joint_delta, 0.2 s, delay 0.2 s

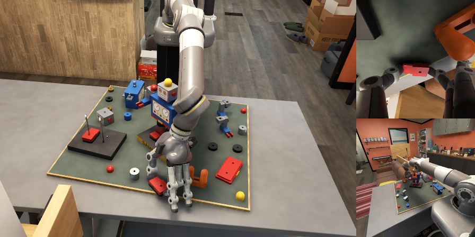R joints -9 78 -13 33 -25 67 -49, 892 -6 36, 24 -28 -93, 75 67 -1, 58, tips 0 -43 176, 30 108 170, 0 39 178, -30 108 170. Torso joints 788. Base. Camera 1499 43 752, -80 -1 -60, -4 100 5

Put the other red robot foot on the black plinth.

R504511500472499520493485t500514497i500500499m500478495r500500500 B500500500
